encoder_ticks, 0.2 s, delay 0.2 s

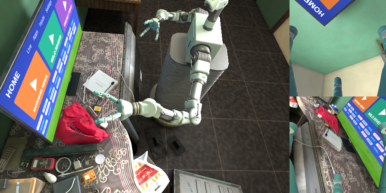R joints 15 50 -18 136 -98 41 -139, 405 -94 247, 38 92 -7, 91 -36 20, 142, tips 0 -82 147, 71 41 147, -71 41 147. L joints 6 76 22 91 36 -27 38, 541 707 468, 92 35 19, 12 21 -97, 142, tips 0 82 147, 71 -41 147, -71 -41 147. Torso joints 311. Camera 372 998 1180, -2 -50 -87, -98 -14 11
2219,2618,1847,3592,929,2516,465,142,0,-82,147,71,41,147,-71,41,147,2119,2912,2301,3088,2455,1744,2482,142,0,82,147,71,-41,147,-71,-41,147,311

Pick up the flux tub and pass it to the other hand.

2219,2618,1847,3592,930,2516,465,142,0,-82,147,71,41,147,-71,41,147,2104,2923,2312,3032,2718,1539,2688,142,0,82,147,71,-41,147,-71,-41,147,311
